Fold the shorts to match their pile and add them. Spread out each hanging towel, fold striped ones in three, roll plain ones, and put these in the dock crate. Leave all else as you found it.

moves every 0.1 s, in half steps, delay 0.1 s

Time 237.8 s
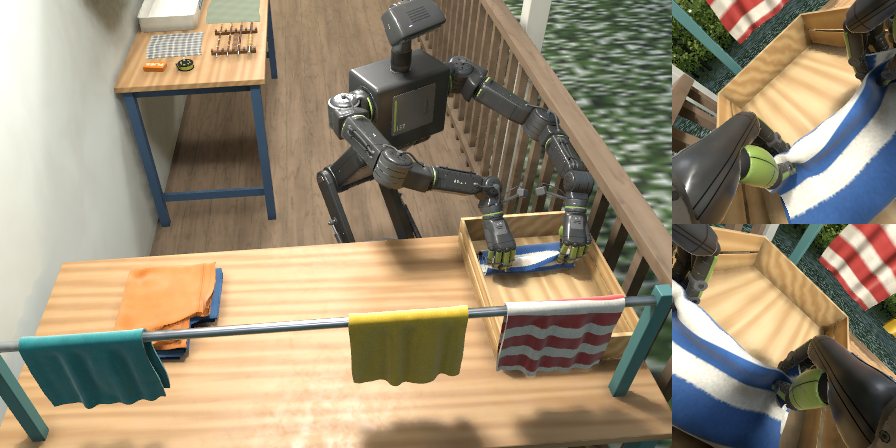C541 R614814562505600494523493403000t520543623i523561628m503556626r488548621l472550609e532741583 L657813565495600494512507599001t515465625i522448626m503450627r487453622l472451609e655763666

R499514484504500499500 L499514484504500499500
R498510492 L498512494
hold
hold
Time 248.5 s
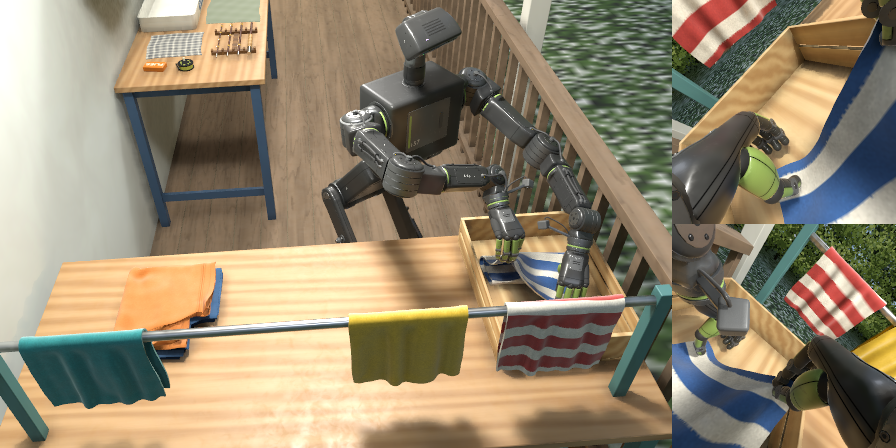C541 R613791547506596472523471407000t515537626i521545624m503550627r487547622l472549610e536726556 L646816533494600498528503596045t515483624i521423625m504423625r488422622l472420609e648763630

Rt500510499
Rt502518494i499495498m501493497
Rt504532485i498487494m501489494
Rt506546475i497480489m502485491
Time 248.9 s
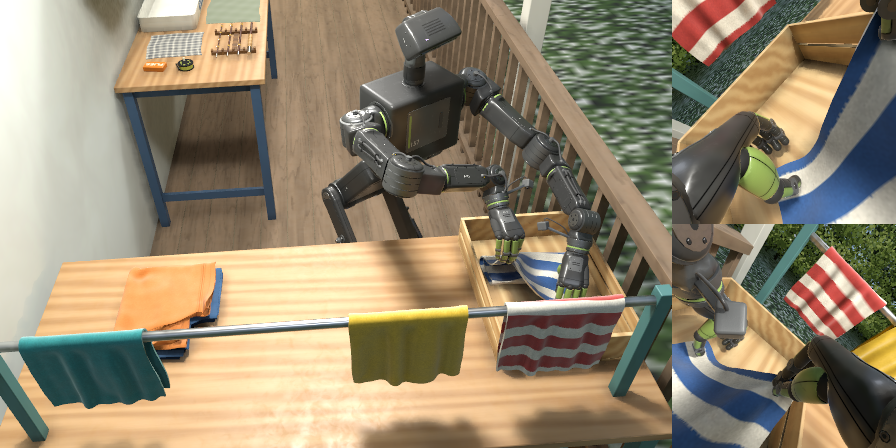C541 R613791547506596472523471407000t514540626i521546624m503551627r487547622l472549610e536726556 L646816532494600498528503596045t515483624i521423625m504423625r488422622l472420609e648763630

Rt506545476
Rt507542477
hold
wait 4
L499502504
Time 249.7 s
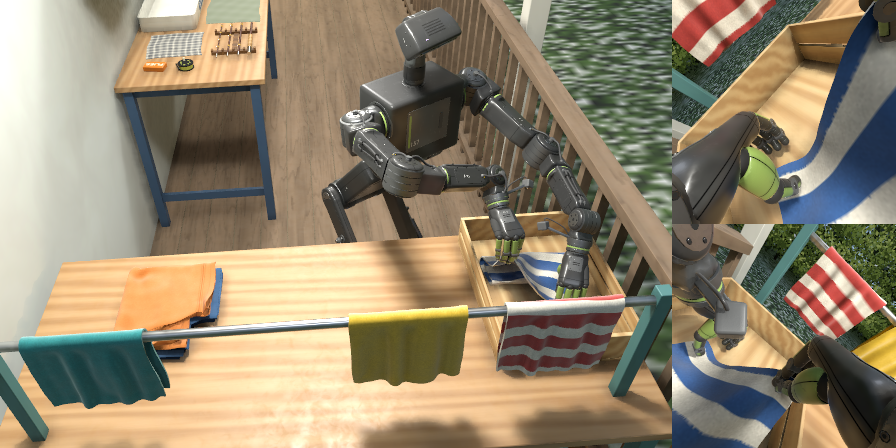C541 R613791547506596472523471407000t513544625i522547624m503552627r487547622l472549610e536726556 L646816532494600498528503596045t515483624i521423625m504423625r488422622l472420609e648763630

L499510503
L497514503
L495508504
L497504503
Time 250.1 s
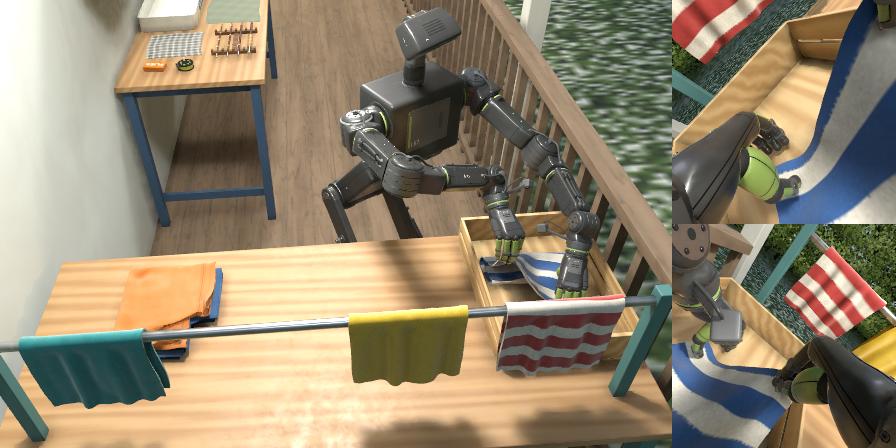C541 R613791547506596472523471407000t513544625i522547624m503552627r487547622l472549610e536726556 L646819532494600498528503596045t515483624i521423625m504423625r488422622l472420609e647764630

L499504503
L499504503
L497504503t500501501
hold
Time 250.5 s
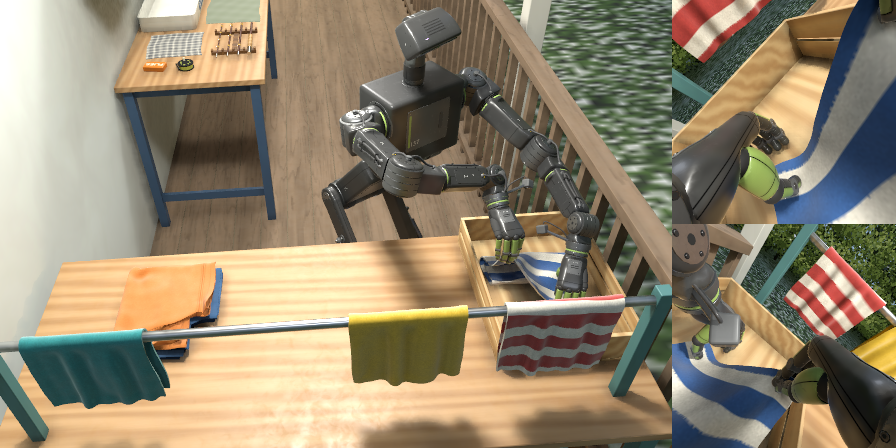C541 R613791547506596472523471407000t513544625i522547624m503552627r487547622l472549610e536726556 L646819532494600498528503596046t515484624i521423625m504423625r488422622l472420609e646764630

hold
hold
L499506504
hold
L499504504
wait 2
Lt501495500i500504500m500505500r500505500l500506500
L500504508t500495500
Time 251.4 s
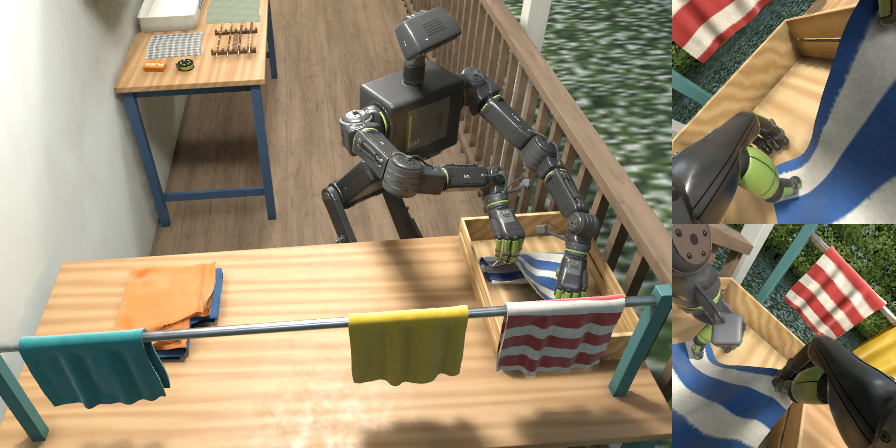C541 R613791547506596472523471407000t513544625i522547624m503552627r487547622l472549610e536727556 L646819532495600498528503596043t515483625i521425625m504426625r488424622l472423609e646764629

L501504510i500504500r500505500l500506500
L501504510t500495500i500504500m500505500r500506500l500506500
L500504508t500495500i500504500m500505500r500506500l500506500
L500504508t500495500i500504500r500506500l500505500
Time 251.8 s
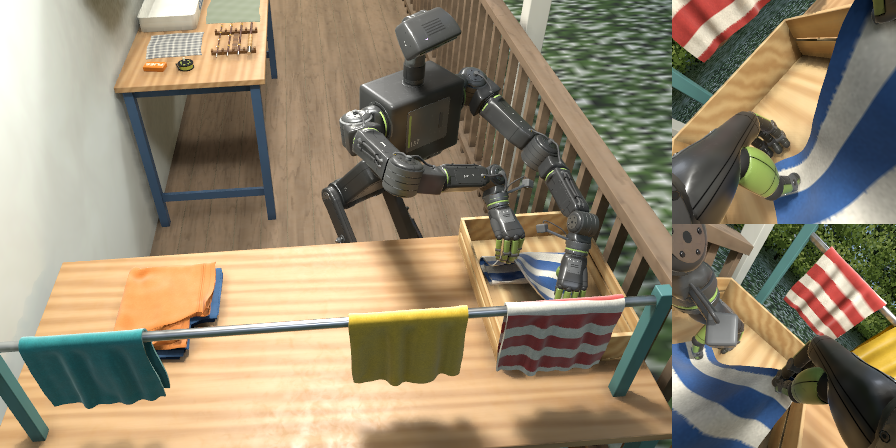C541 R613791547506596472523471407000t513544625i522547624m503552627r487547622l472549610e536726556 L646819534495600498528503596032t515478625i521430625m504432625r488431622l472431609e648764631

L501504510t500495500i500504500m500505500r500506500l500505500
L501504510t500495500i500504500m500505500r500506500l500505500
L500504508t500495500i500504500r500506500l501505500
L499504509t500495500i500504500m500505500r500506500l501505500
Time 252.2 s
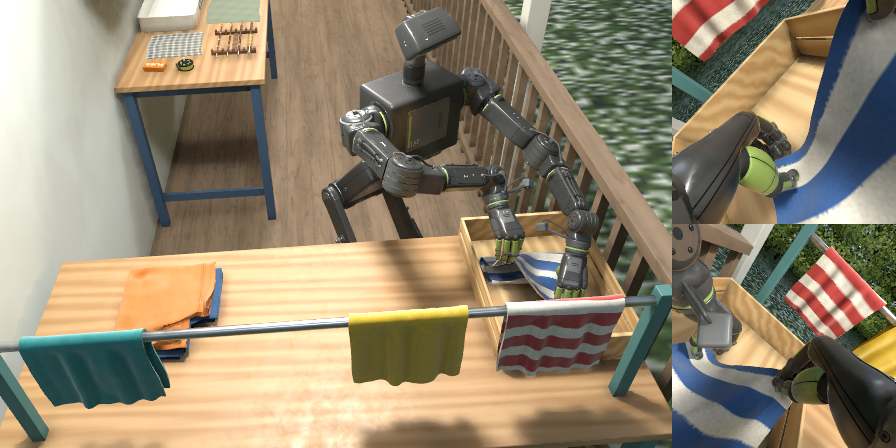C541 R613791547506596472523471407000t513544625i522547624m503552627r487547622l472549610e536726556 L647819535495600498528503596023t515474625i521434625m504437625r488438622l472436609e649765632

L499504511t500495500i500504500m500505500r500506500l500505500
L501504510t500494500i500504500m500505500r500506500l500505500
L500504508t500495500i500504500m500505500r500506500l500505500
L500504508t500495500i500504500m499505500r500506499l500505500
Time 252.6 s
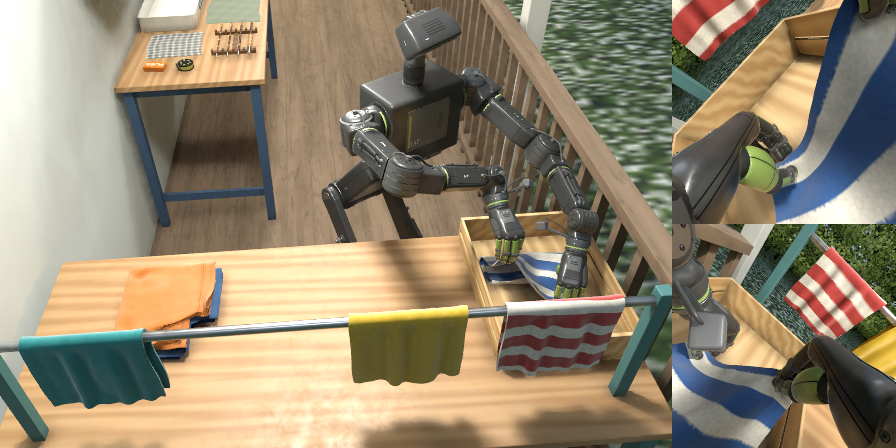C541 R613791547506596472523471407000t513544625i522547624m503552627r487547622l472549610e536726556 L647819536495600498528503596012t515468625i521439625m505442625r488445622l472442609e651766634

L499504509t500494500i500504500m499505500r500506499l500505500
L499504509t500494500i500504500m500505500r500506500l500505500
L501504510t500494500i500504500m500506500l500505500
L501506510t500493499i500505500m500506499l500504500
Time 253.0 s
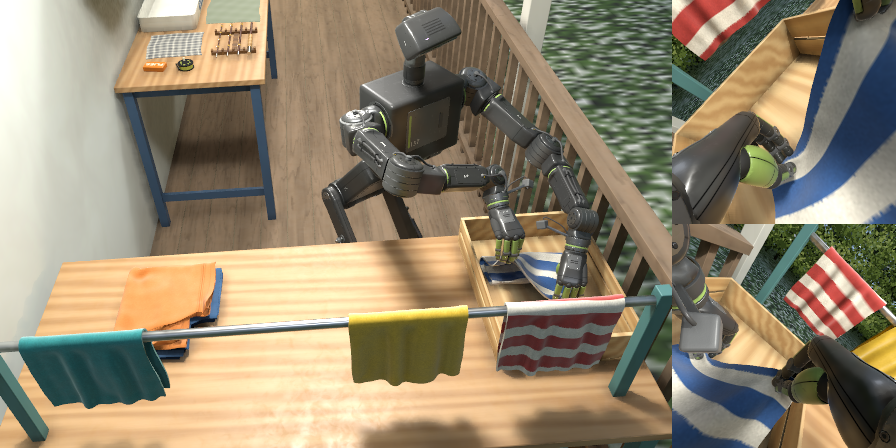C541 R613791547506596472523471407000t513544625i522547624m503552627r487547622l472549610e536726556 L647819537495600498528504596002t515462625i521444625m504448626r488452622l472449609e652766635

L500506508t500492499i500505500m500506499
Lt500495500i500506500m501503499
L500506506t500497499i500507499
Lt500495498i500504499m501504498
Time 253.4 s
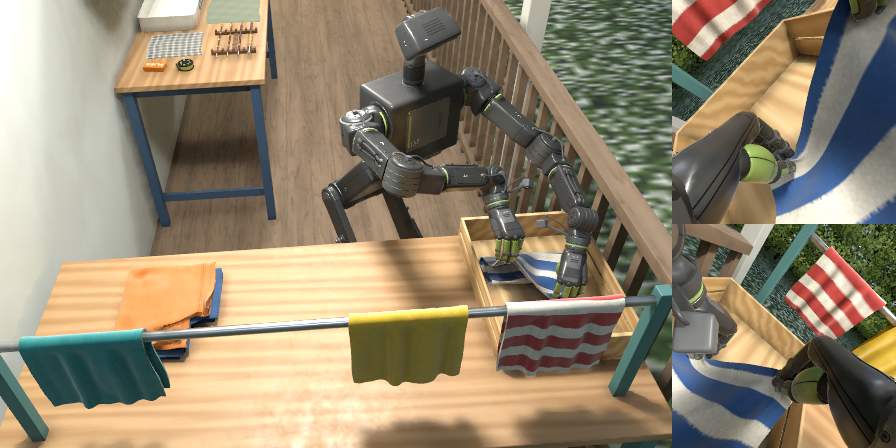C541 R613791547506596472523471407000t513544625i522547624m503552627r487547622l472549610e536726556 L647819537494600497528504596000t515462626i521446627m504448627r488453622l472451609e653766636

Lt502479492i499511495m500509496
L500506506t504464484i498518492m501512494
Lt505456476i497523488m501514492
hold
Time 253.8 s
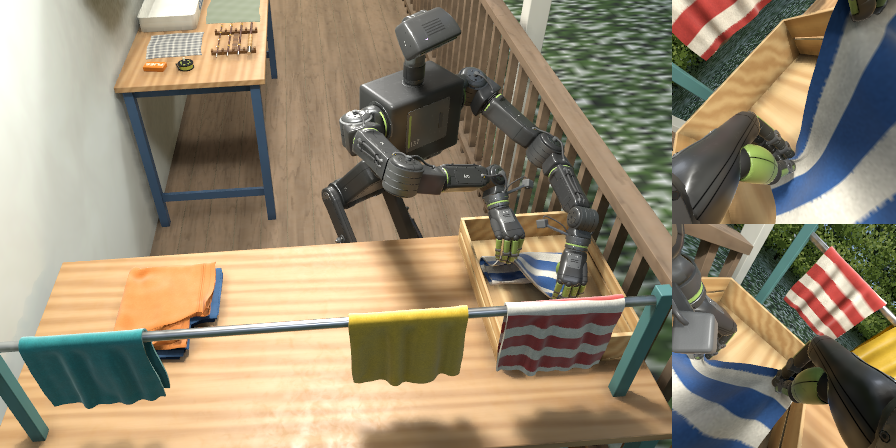C541 R613791547506596472523471407000t513544625i522547624m503552627r487547622l472549610e536727556 L647819538494600498528504596000t515460625i521446626m506450626r488453622l472451609e653766636

hold
hold
R496500501502500499500 L500496506
R494502502504500499500 L503484510497498499500
R495502504506500500500 L510468512496494499500
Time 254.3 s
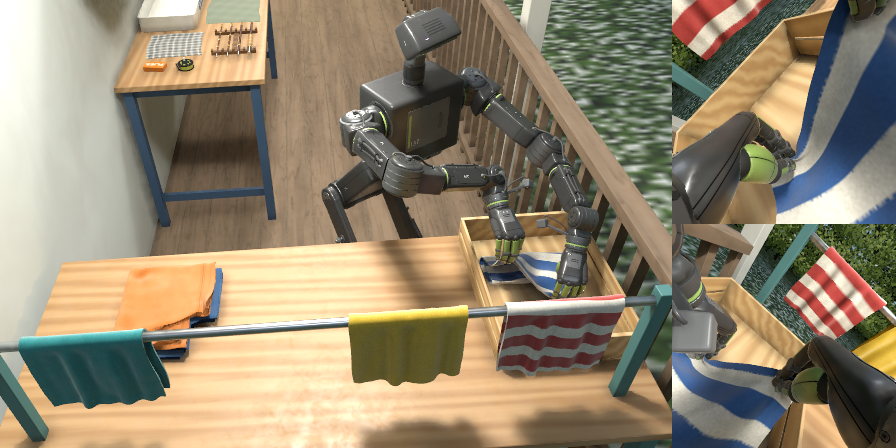C541 R613791547506596473523472407000t513544625i522547624m503552627r487547622l472549610e535727556 L648818538495600498528504596000t516460625i523446626m506449627r488453622l472451609e654766638

R494502506506500500500 L513456515496494501500
R497502509506500500500 L515452521496494501500t505459477i496523489
R497500511506500500500 L514454525496492499500
R498500513 L515456527497492499500
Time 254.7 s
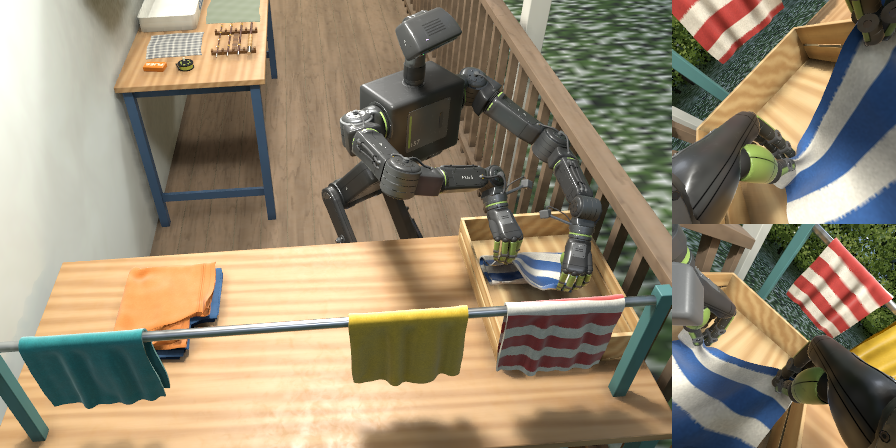C541 R612792548506597478523477406000t513544625i522547624m503552627r487547622l472549610e534727555 L651810541495600494523507597000t516460625i523446626m506449627r488453622l472451609e661764644

R498500515504500501500 L516460531498494501500
R501498516 L515464535498494501500
R499498517504500499500 L514466538498494501500
R498498521504500499500e508496504 L514466538496494501500
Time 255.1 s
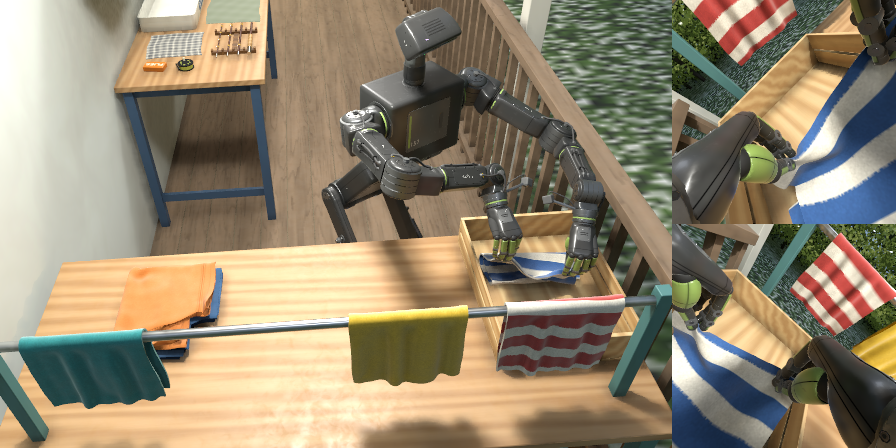C541 R612792552506598481523480405000t513544625i522547624m503552627r487547622l472549610e535728555 L655801549495600492517509598000t516460625i523446626m506449627r488453622l472451609e667762652

R498498521504502501500 L512470540496494499500
R499498523504500501500 L509474543497494499500e523486541
R498498528 L505474544498494501500
R497496532502500499500 L502478546
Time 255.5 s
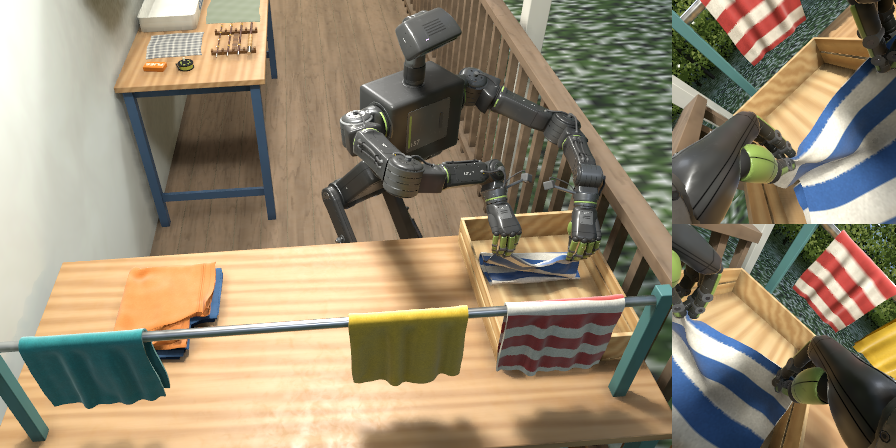C541 R612792556506598483523483404000t513544625i522547624m503552627r487547622l472549610e537727556 L658796557496599489513512598000t516460625i523446626m506449627r488453622l472451609e672759662

R499496536504500501500 L500484548
R498494540 L501484550500500500500
R497492545502500499500 L498484549
R498492547502500499500 L496486549
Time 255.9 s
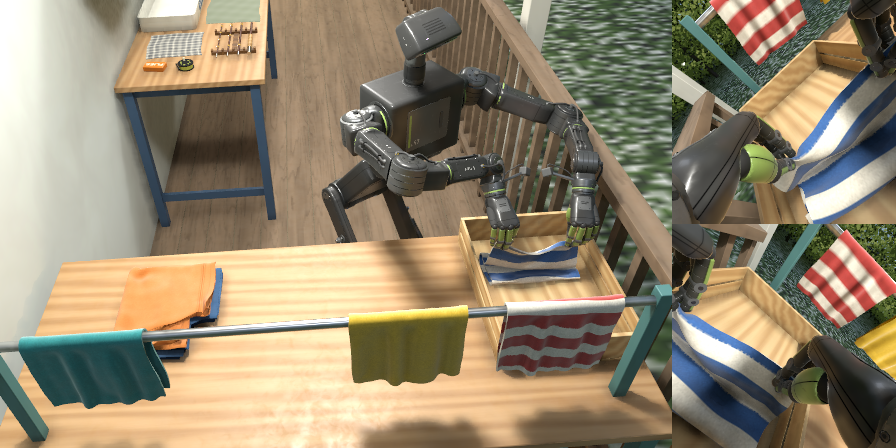C541 R612792564506599486523485404000t513544625i522547624m503552627r487547622l472549610e540727557 L658793567496599488512512598000t516460625i523446626m506449627r488453622l472451609e676758672

R496492547503500501500 L496490549498500501500
R494496548e523494512 L496496549
R494500548502500499500 L495498550
R496504549 L493502550
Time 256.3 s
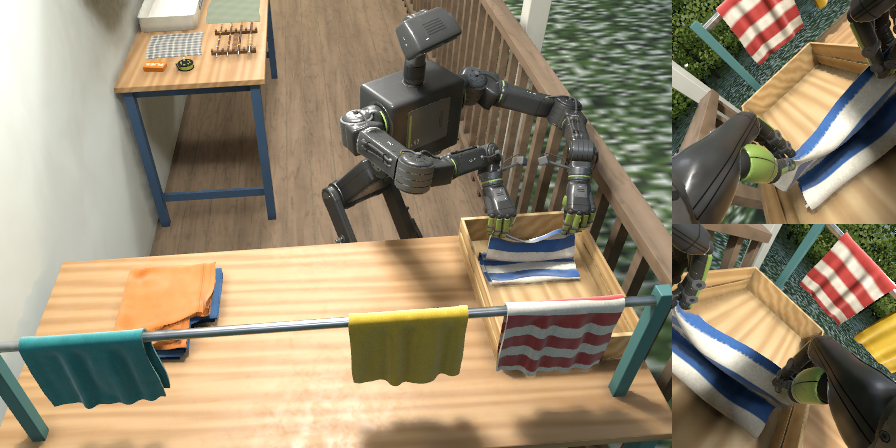C541 R612791575506599487523486404000t513544625i522547624m503552627r487547622l472549610e545726560 L658791578496599487512514598000t516460625i523446626m506449627r488453622l472451609e678758683

R495508545 L494506548
R495510537 L495508537
R496508526 L495508525
R496502514 L497504511
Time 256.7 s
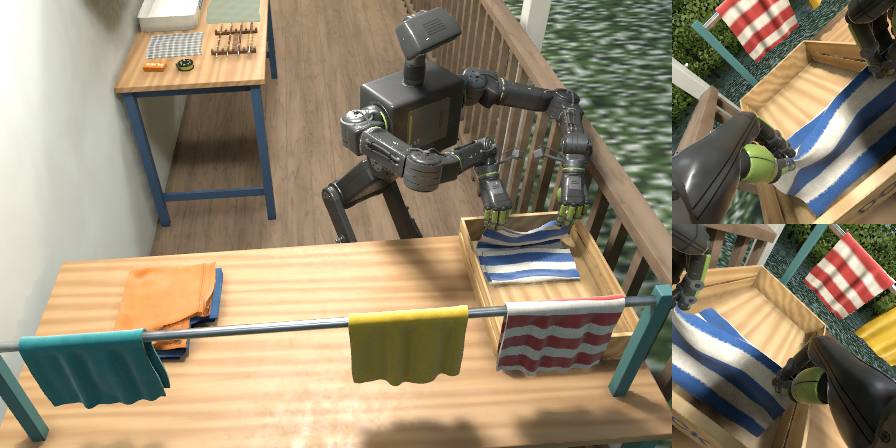C541 R612793584506599487523486404000t513544625i522547624m503552627r487547622l472549610e550728562 L657793587496599487512514598000t516460625i523446626m506449627r488453622l472451609e678758691

hold
hold
hold
R498498501
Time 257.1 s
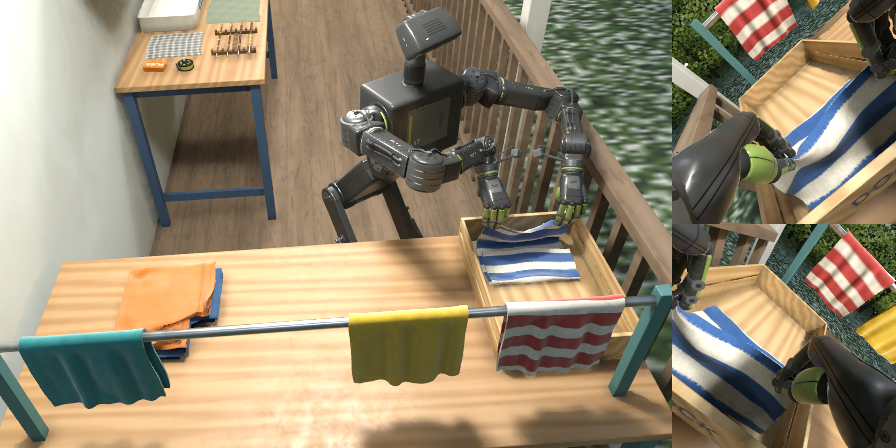C541 R611793585506599487523486404000t513544625i522547624m503552627r487547622l472549610e550729562 L657794588496599487512513598000t516460625i523446626m506449627r488453622l472451609e678758691

hold
hold
L497498499
hold
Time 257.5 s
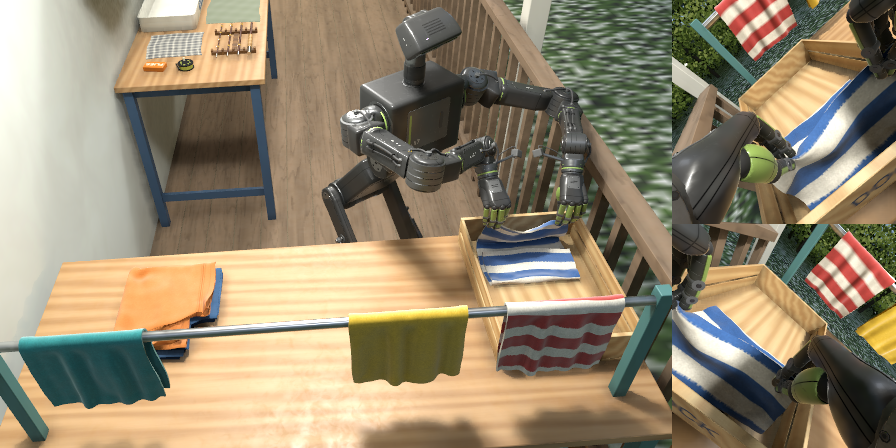C541 R612793585506599487523486404000t513544625i522547624m503552627r487547622l472549610e551729562 L658794588496599487512513598000t516460625i523446626m506449627r488453622l472451609e678758691

hold
hold
R498500492 L498498492
R499504484 L499500484
R500510473 L500504473
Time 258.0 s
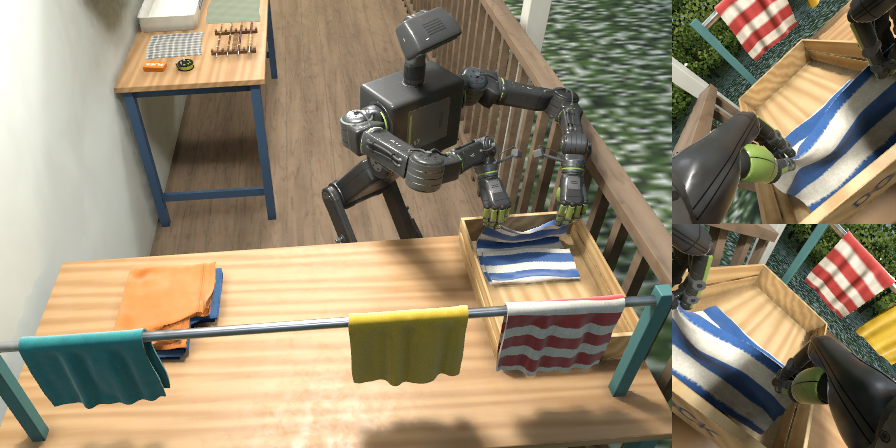C541 R612793584506599487523486404000t513544625i522547624m503552627r487547622l472549610e550729562 L658794586496599487512513598000t516460625i523446626m506449627r488453622l472451609e678758689

R502514466 L500508466
R501516464 L499512465
R499516465e487504492 L500512466e496504468
R498518467e487502493 L500516466
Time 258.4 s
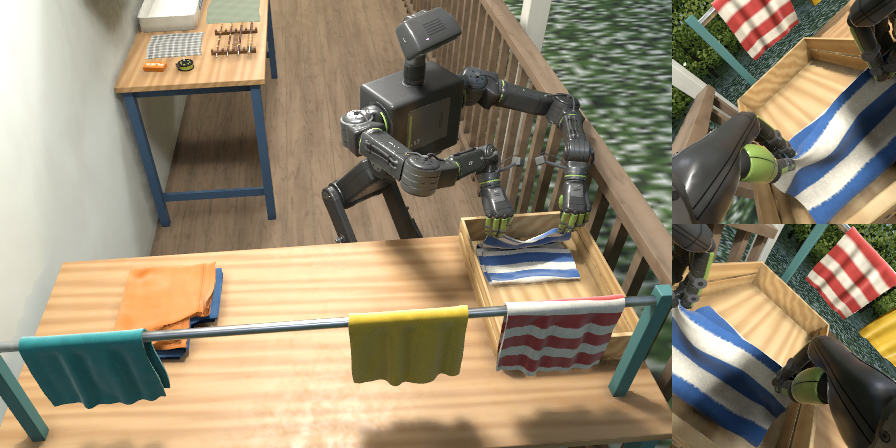C541 R612797576506599487523486404000t513544625i522547624m503552627r487547622l472549610e546730560 L658797579495599488512513598000t516460625i523446626m506449627r488453622l472451609e677760682

R499520469502500499500 L500518466
R499522469 L499522469
R499522469 L499522471502498499500
R499524469502500499500 L499526471
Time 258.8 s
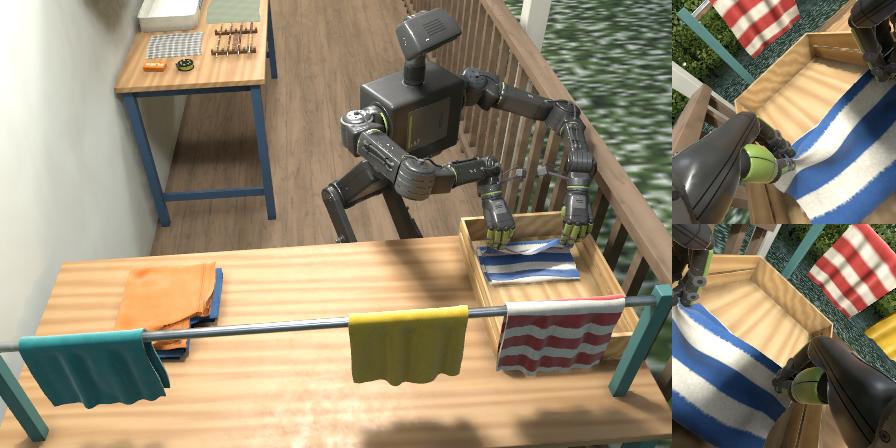C541 R613802569505599488523488404000t513544625i522547624m503552627r487547622l472549610e543733558 L659801572496599488512513598000t516460625i523446626m506449627r488453622l472451609e675763675

R499524471 L499526471502500499500
R497526471 L500526473
R500526473502500499500 L500524473502500499500
R501528475 L499526475
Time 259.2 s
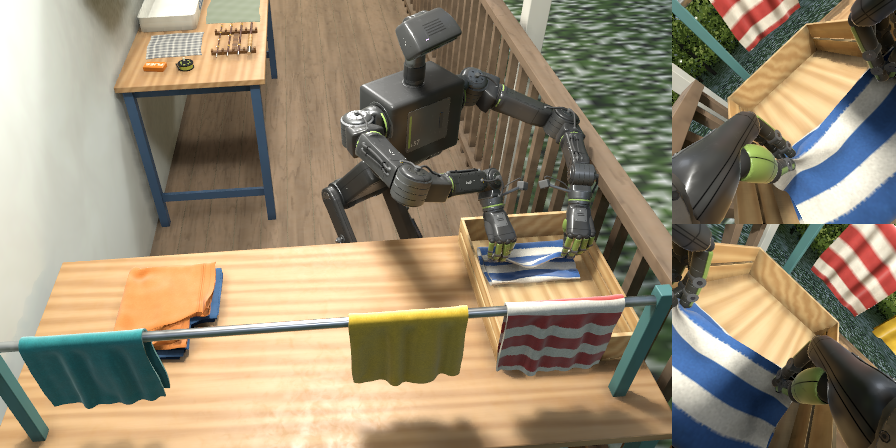C541 R613808563505599490523489403000t513544625i522547624m503552627r487547622l472549610e541736557 L659807566495599490512511599000t516460625i523446626m506449627r488453622l472451609e673765669

R499528475502500499500 L499528477502500499500
R497524482502500499500 L499524484
R497518490504500499500e500506500 L497518490502500499500
R499508496502500499500e502498499 L497508497
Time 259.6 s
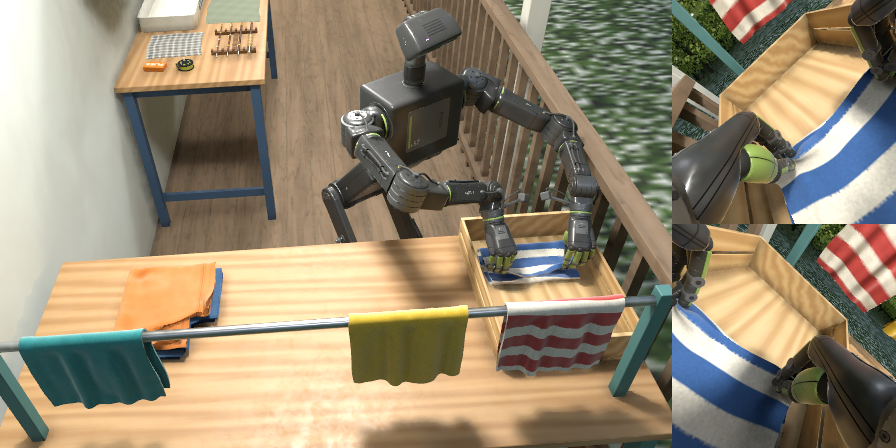C541 R613814558505600492523491403000t513544625i522547624m503552627r487547622l472549610e540739556 L659813561495600491512509599000t516460625i523446626m506449627r488453622l472451609e671767664

Re503500501
hold
hold
R496498501 L497498499i496523489m499514492
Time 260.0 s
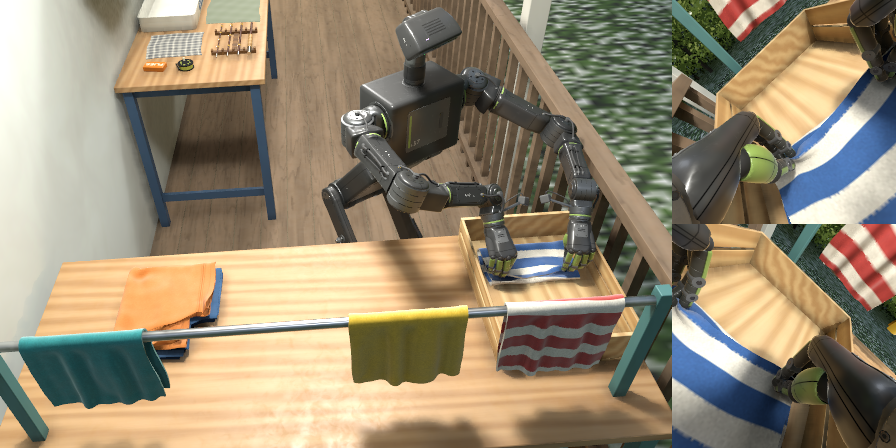C541 R613815558505600492523491403000t513544625i522547624m503552627r487547622l472549610e540739556 L659814561495600492512509599000t516460625i523446626m506449627r488453622l472451609e670767664

R497500503 L496498495t503472486i497514493m499506495r499494501l499495501
L496498493t501498496i498495498m498490498r499482502l498487501
R499502503 L496498495t500517499i499484499m499481499r499481500l500476500
L496498495t500521500i499484499m499483499r500482499
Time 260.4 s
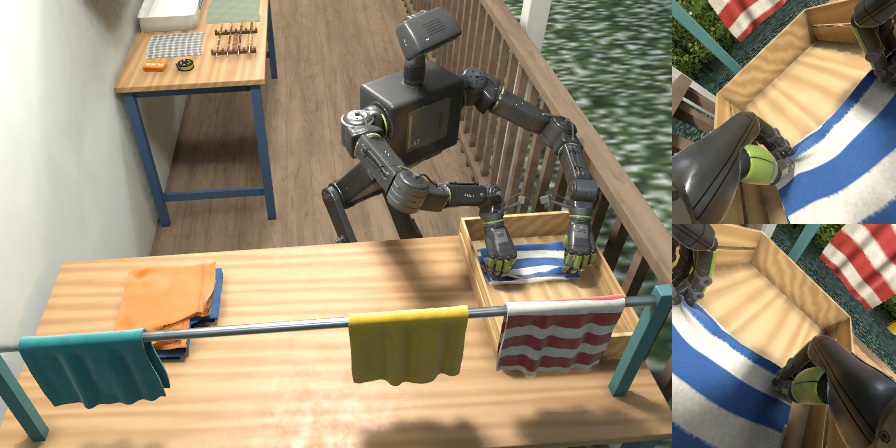C541 R613815558505600492523491403000t513544625i522547624m503552627r487547622l472549610e540740556 L659814560496600492512509599005t515461623i521441625m504440625r487438623l470438610e670768663

R497500503 L496498495t500522501i500484500m500485500r501490498l502488499
R497500503 L496498495t500509500i500494500m500494500r501493499l501496499
R497502503 L499498496t500502500
L499496496t500498500
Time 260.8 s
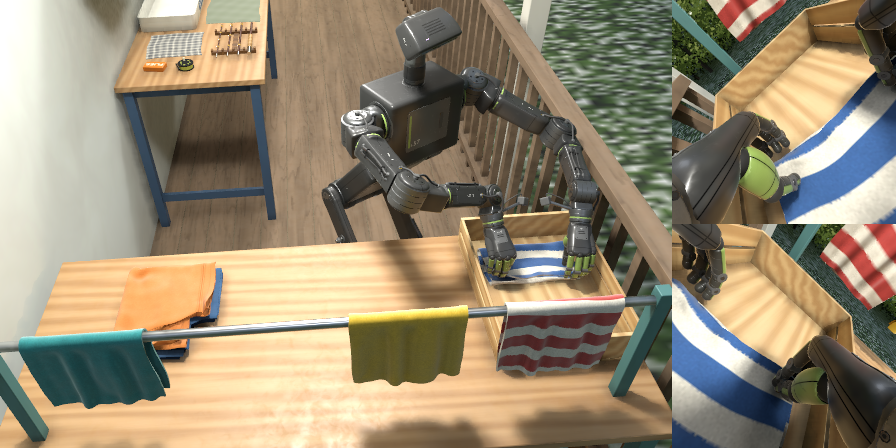C541 R613816559505600492523491403000t513544625i522547624m503552627r487547622l472549610e540740556 L659815558496600492512509599038t515480624i521427625m504427625r488427621l472426609e669768662

R499500503 L496496495
R499502503 L496498495
L496498495
R496502501 L496498495
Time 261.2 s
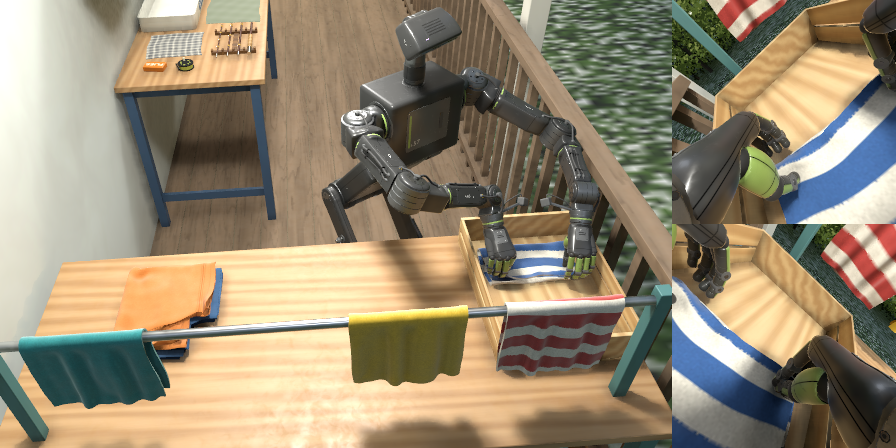C541 R613817559505600492523491403000t513544625i522547624m503552627r487547622l472549610e540741556 L659815557495600492512509599036t515478624i521427625m504427625r488427621l472426609e669768660

R497500503 L496498495
hold
hold
hold
Ri497481490m501508500r501508500l499507500
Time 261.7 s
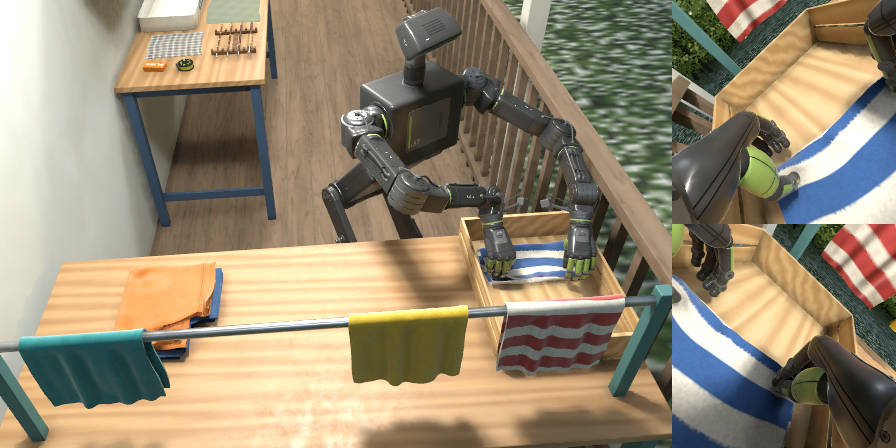C541 R613817559505600492523491403000t513544625i522547624m503552627r487547622l472549610e540741556 L659815556495600492512509599036t515478624i521427625m504427625r488427621l472426609e669768660

Rm502508500l497511502
Rm502508500r501508500l497512502
Rm501508499r501508499l498514502
Rm500508499r501508500l499513501
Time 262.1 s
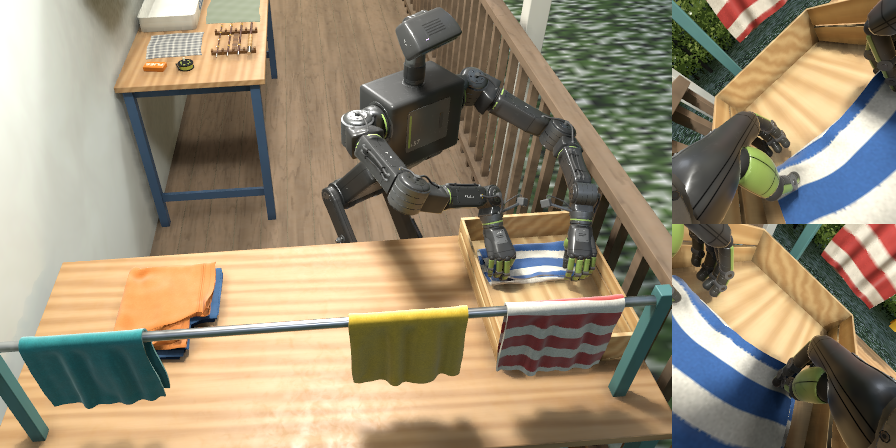C541 R613817559505600492523491403000t511555621i521547624m504566628r488556621l469563612e540741556 L659815556496600492512509599036t515478624i521427625m504427625r488427621l472426609e669768660

Rm500508498r500509500l500513500
Rm500508498r499511501l502511499
Rm500508498r499511501l503510498
Rm500508499r499511501l503510498
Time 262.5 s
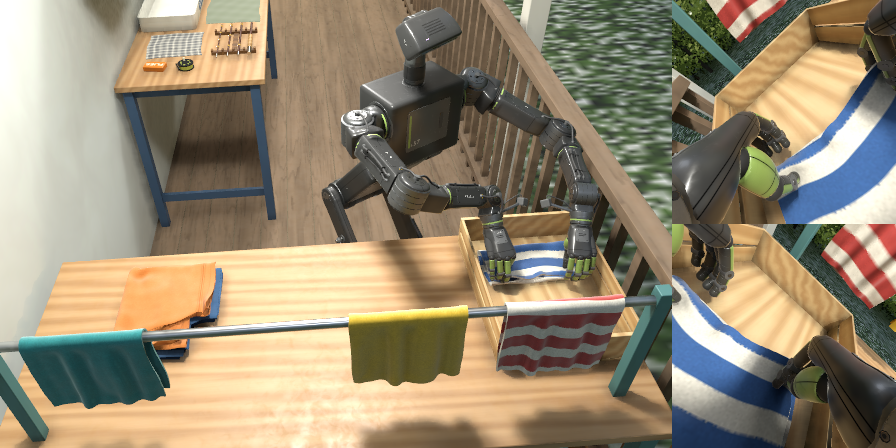C541 R613817559505600492523491403000t510564616i521545624m504578626r488569622l471578611e540741556 L659815556496600492512509599036t515478624i521427625m504427625r488427621l472426609e669768660

Ri498483491r500511500
Rr500511499
Rt510520487
hold
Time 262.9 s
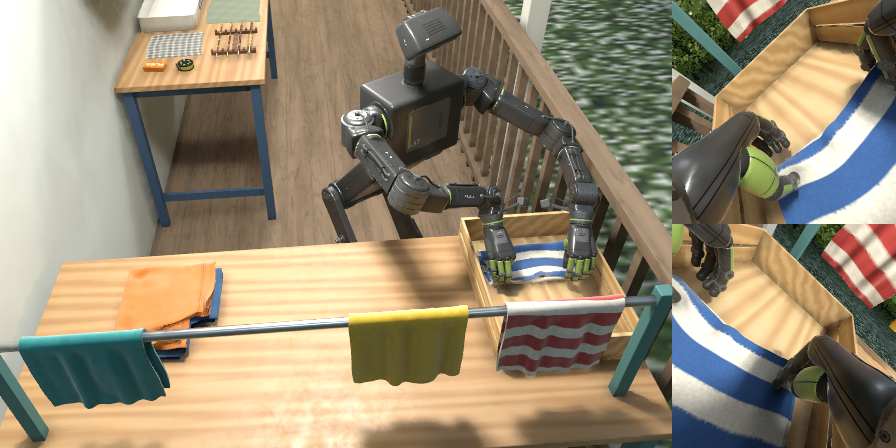C541 R613817559505600492523491403000t510565615i521545624m504583626r488582621l472585610e540741556 L659815556496600492512509599036t515478624i521427625m504427625r488427621l472426609e669768660

R498496501 L498496501
R498490501 L498490501
R498482501 L498484501
R498474501 L498476501
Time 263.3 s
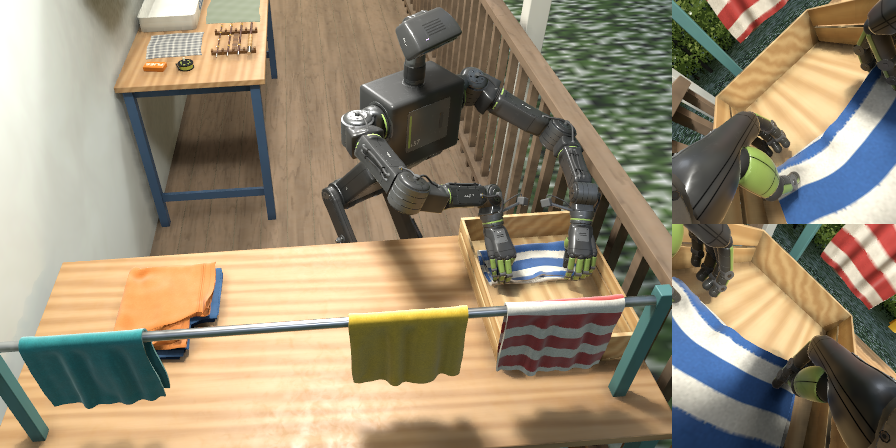C541 R613815559505600492523491403000t510565616i521545624m504583626r488583621l472585610e540740556 L659813556496600492512509599036t515478624i521427625m504427625r488427621l472426609e669767660

R498470501 L496474501
R498468501 L496472501
R498472501 L498476501
R498476501 L498480501
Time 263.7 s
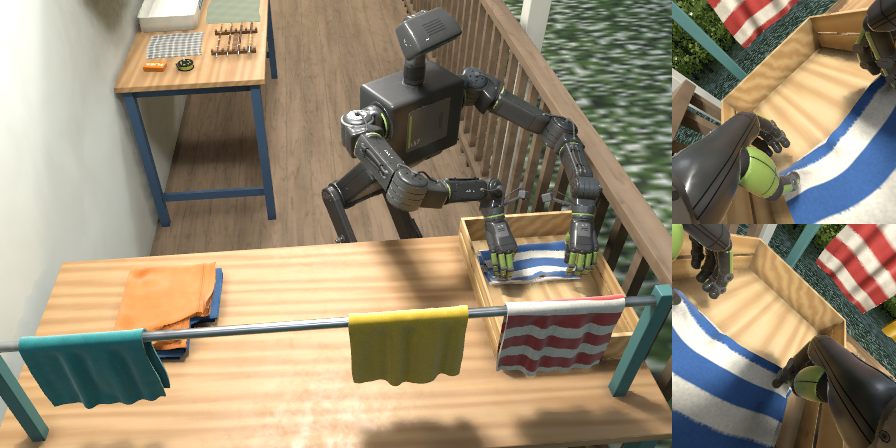C541 R613809559505600492523491403000t510565616i521545624m504583626r488583621l472585610e539737556 L659808556496600492512509599036t515478624i521427625m504427625r488427621l472426609e669765659

R498484501 L498486501
hold
hold
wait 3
R498482501501502497500t508502498i499497497m500483499r499487501l500485500e498486501 L497482503499496503500r500501500e504488501
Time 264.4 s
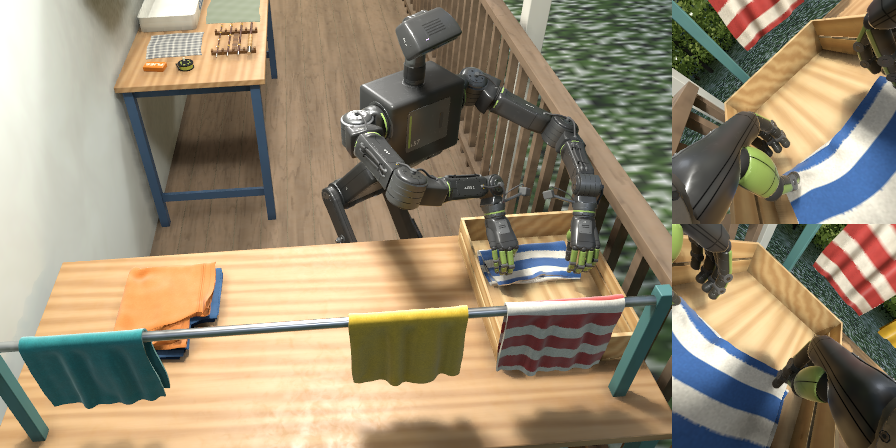C541 R613808559505600492523491403000t510565616i521545624m504583626r488583621l472585610e539736556 L659807556496600492512509599036t515478624i521427625m504427625r488427621l472426609e670764659

R498462501501502496500t503470507i502523503m500489500r500489500l500492500 L499464503497494505500t500495500i500502500m500501500
R499440496500502492500t500457507i502525503 L501442502495490506500t500501500i500499500m500499500
R500428492501504489500i502524504l500500499 L501430502492486509500t500494499i500503500m500502500
R504422486503504489500t503475503i500514501e478466496 L501424502491484511500t500502500i500500501m500501500
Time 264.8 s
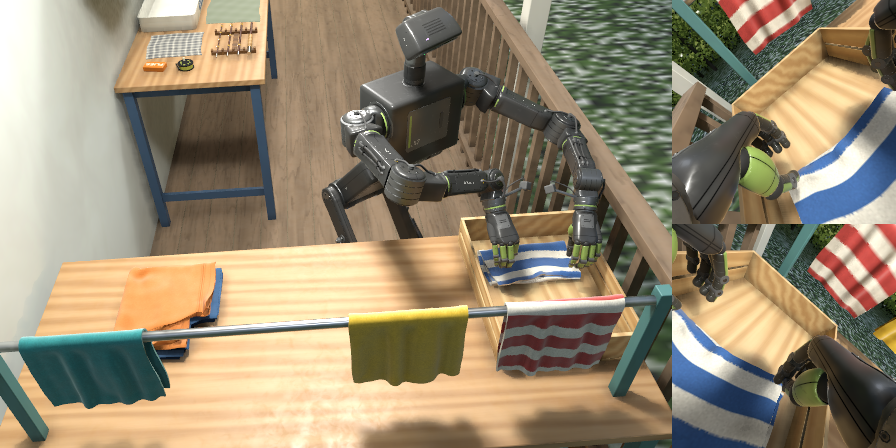C541 R614798558510599493521491403017t511536622i522564626m504572626r488573621l472576610e535730555 L659798556492599488506512599034t515477624i521428625m504427625r488428621l472426609e672760661

R505426484502504487500t504491501e479466498 L501428502493484513500m500501500
R505440484502506485500 L501440504492480513500i500499500
R502458487503506482500i500501499 L501460504488478516500
R505466488503506482500t501501501i499499499 L503468503486476517500
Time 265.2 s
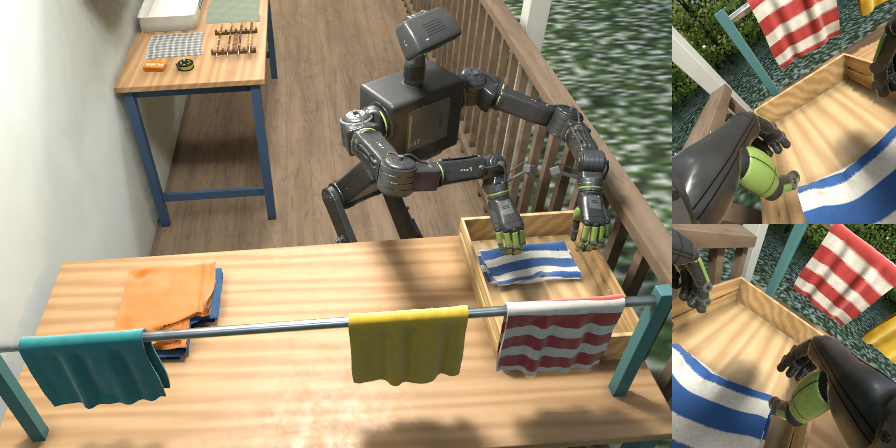C541 R616784555521598494516491402037t515521624i522573626m504572626r488573621l472574609e530725554 L659783556483596478488520597034t515478624i521428626m504428625r488428621l472426609e674758665

R504468486502506480500 L506470505487476519500
R505468484502508480500 L506470505487476519500
R507470483502508480500 L508470504486474517500
R511472482502506480500 L508470506486474517500
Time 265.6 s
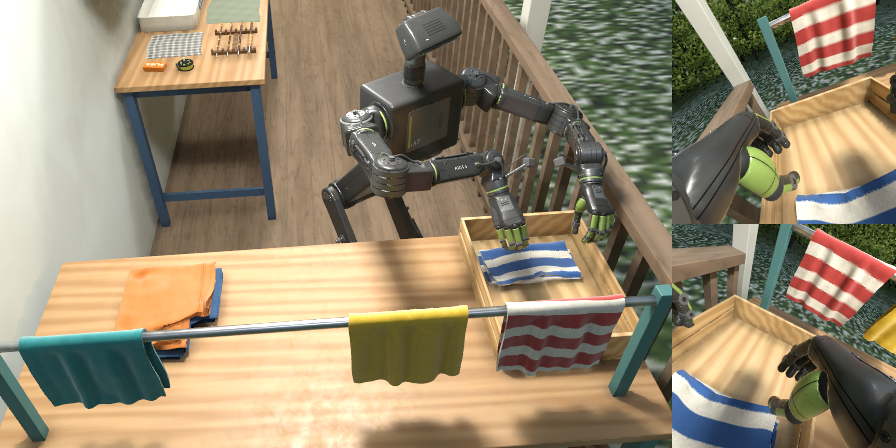C541 R618778552533594494510491401035t515522625i521572626m504572626r488573621l472574609e526725553 L661778557476591467469526592035t515478624i521428625m504428625r488428621l472426609e675760669

R511472480502506480500 L510472505489476518500
R509474481502508480500e491498499 L510474505487476519500
R511476482502508480500 L508476506487476519500
R511478482502506480500 L508478506486476517500
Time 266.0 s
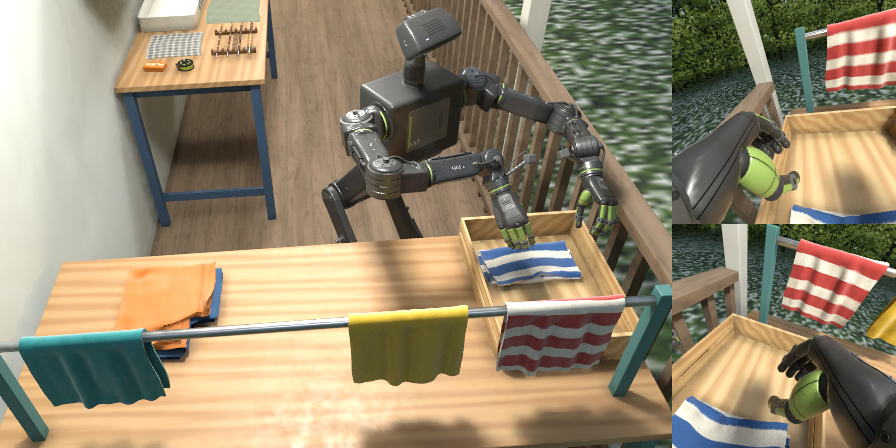C541 R621772547546589494503492400035t515522625i521572626m504572626r488573621l472574609e524725553 L663772557472584453449528581035t515478624i521428625m504428625r488428621l472426609e675762673

R511480482502506480500 L510482505488474516500
R510486484503508482500 L508486504489474518500e499512509
R508488487503508482500 L508488504487476519500
R509490489502506480500 L508490506486476517500
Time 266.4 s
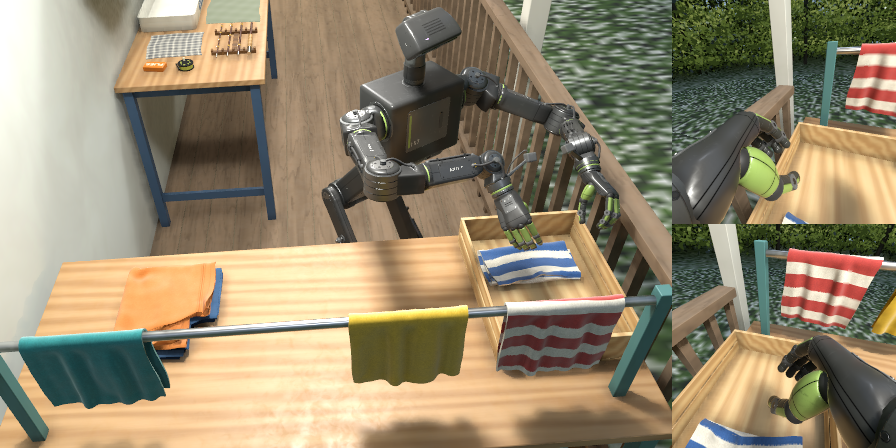C541 R624769543557582493497494400035t515522625i521572626m504572626r488573621l472574609e523728552 L665768557471575440431527567035t515478624i521428625m504428625r488428621l472426609e675765675

R509490489502506480500 L506492506486474517500
R510492491502506480500 L506492505487474519500
R509492489502508480500 L506492505487476519500
R509492489502508480500 L508492504489476518500
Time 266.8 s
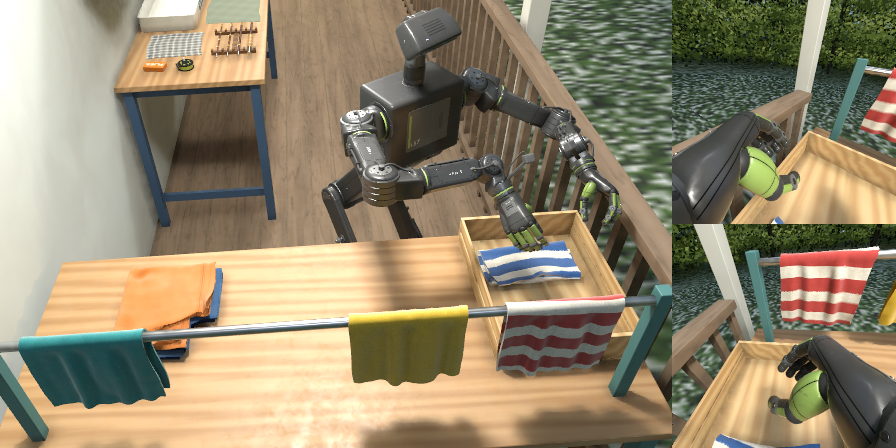C541 R628766540569571491491497400035t515522625i521572626m504572626r488573621l472574609e522731551 L668766558474563426415522548035t515478624i521428625m504428625r488428621l472426609e673770676

R510492491502508480500 L508494504489474518500
R510494491502506480500e502510499 L508494504486474517500
R512496492502506480500e506514500 L508494504486474517500
R512494492500508481500e506516500 L508494504486476517500
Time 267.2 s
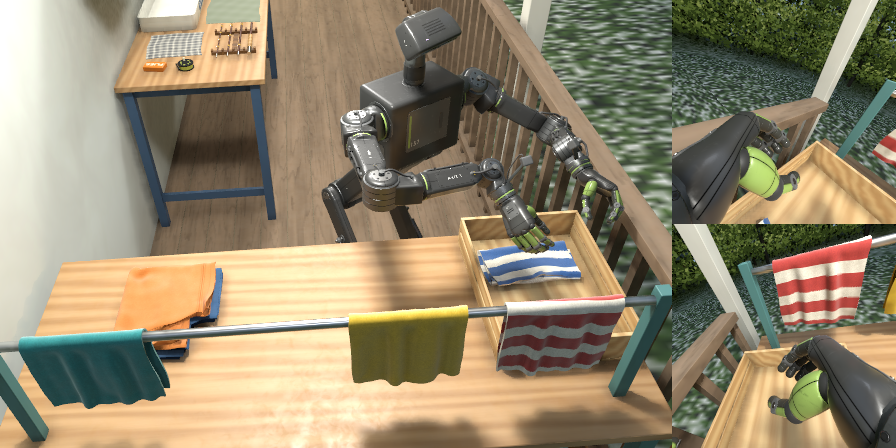C541 R630765538578562489486500401035t515522625i521572626m504572626r488573621l472574609e522734551 L670765558481553418406514531035t515478624i521428625m504428625r488428621l472426609e670776674

R512496492502508480500e506520500 L508496504487476519500
R512496492502506480500e508534500 L508496506489474518500
R514496491502506480500e507550502 L508494506488474516500
R512498492502506480500e509552503 L508498504486476517500
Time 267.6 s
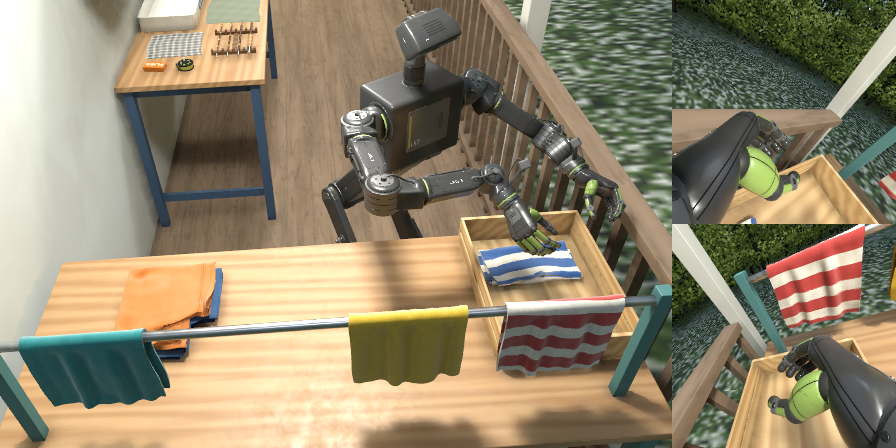C541 R634764536585551486481504402035t515522625i521572626m504572626r488573621l472574609e524741551 L673764559490543410401502512035t515478624i521428625m504428625r488428621l472426609e666781671

R512498492502508480500e510550505 L507498502486476517500
R511498495502506485500e508544506 L507498502490480514500
R507500496501504489500e508534506 L505500503493486511500
L501498504497492505500
